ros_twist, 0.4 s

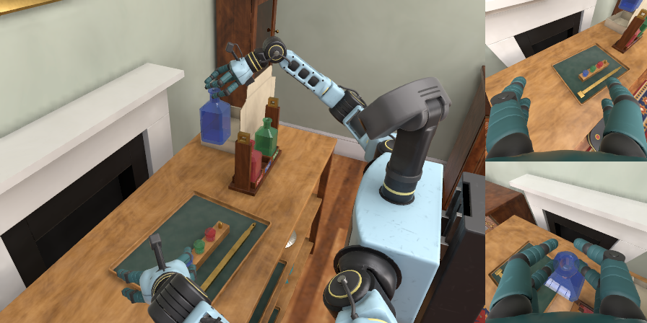R 660 -277 454, 72 44 -53, 52 -86 0, 21, tips 19 -19 131, 19 19 131, -19 20 131, -19 -20 131. L 468 301 335, 61 -52 -59, -64 -77 2, 112, tips 19 66 131, 19 -66 131, -19 -66 131, -19 66 131. Base. Camera 133 666 937, 33 -75 -58, -91 -42 2

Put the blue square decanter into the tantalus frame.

right_twist: {linear: {x: -0.073, y: -0.215, z: 0.009}, angular: {x: -0.01, y: 0.00, z: 0.12}}
right_gripper: {position: 0.021}
right_thumb: {thumb_x: 0.000, thumb_y: 0.000, thumb_z: 0.000}
right_index: {index_x: 0.000, index_y: 0.000, index_z: 0.000}
right_middle: {middle_x: 0.000, middle_y: 0.000, middle_z: 0.000}
right_ring: {ring_x: 0.000, ring_y: 0.000, ring_z: 0.000}
left_twist: {linear: {x: 0.000, y: -0.001, z: 0.000}, angular: {x: 0.00, y: 0.00, z: 0.00}}
left_gripper: {position: 0.112}
left_thumb: {thumb_x: 0.000, thumb_y: 0.000, thumb_z: 0.000}
left_index: {index_x: 0.000, index_y: 0.000, index_z: 0.000}
left_middle: {middle_x: 0.000, middle_y: 0.000, middle_z: 0.000}
left_ring: {ring_x: 0.000, ring_y: 0.000, ring_z: 0.000}
cmd_vel: {linear: {x: 0.000, y: 0.000}, angular: {z: 0.000}}
